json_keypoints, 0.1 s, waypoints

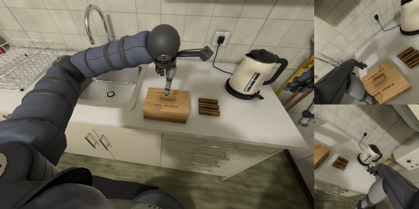R 440 -221 292, 0 0 -100, 100 0 0, 96, tips 15 -12 123, 21 106 124, 4 106 125, -13 107 122, -28 104 102. L 504 125 205, 0 1 -100, -98 -22 0, 96, tips 15 12 123, 24 -103 125, 6 -106 125, -10 -41 66, -21 -39 59. Camera 123 27 531, 61 23 -76, 35 -94 0
{"right": {"points": [440.4, -220.6, 411.9, 382.4, -220.5, 291.9, 498.4, -220.6, 291.8], "thumb": [15.0, -12.0, 123.1], "index": [21.1, 105.6, 124.2], "middle": [4.0, 106.3, 125.3], "ring": [-12.5, 106.7, 121.6], "little": [-28.2, 104.4, 102.2]}, "left": {"points": [503.7, 124.0, 325.4, 447.0, 112.1, 205.4, 560.3, 137.1, 205.4], "thumb": [14.9, 12.4, 122.9], "index": [23.6, -103.2, 125.2], "middle": [6.4, -105.9, 125.2], "ring": [-9.5, -40.7, 66.3], "little": [-21.2, -38.6, 59.2]}}

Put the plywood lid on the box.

{"done": true}
